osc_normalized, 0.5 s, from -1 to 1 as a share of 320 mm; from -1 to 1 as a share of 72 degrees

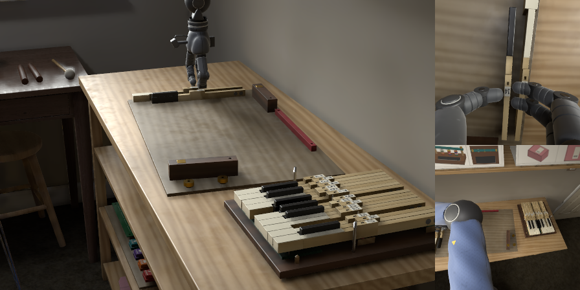R 824 166 52, 0 0 -100, 9 100 0, 14, tips 0 -19 159, 15 18 160, -15 18 161. Base. Camera 173 -1884 714, 30 88 -37, 94 -33 -1

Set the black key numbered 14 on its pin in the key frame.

[-0.004, 0.002, -0.042, 0.000, 0.000, 0.000, 0.81, 0.000, 0.000, 0.000, 0.000, 0.000, 0.000, 0.000, 0.000, 0.000, 0.000, 0.000, 0.000]
